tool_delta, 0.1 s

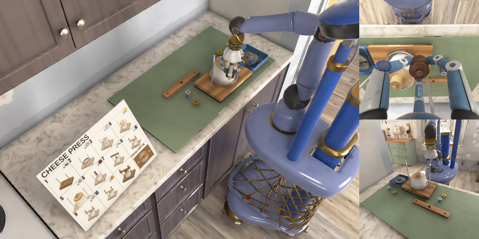R 223 1055 1105, -1 100 -1, -96 -1 -29, 34, tips 0 -25 146, 22 12 146, -22 13 146. Base. Camera 1231, -1 78 62, 100 1 0

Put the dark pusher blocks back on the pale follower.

R450488481501500500485t500510496i487493495m514492494 B500500500
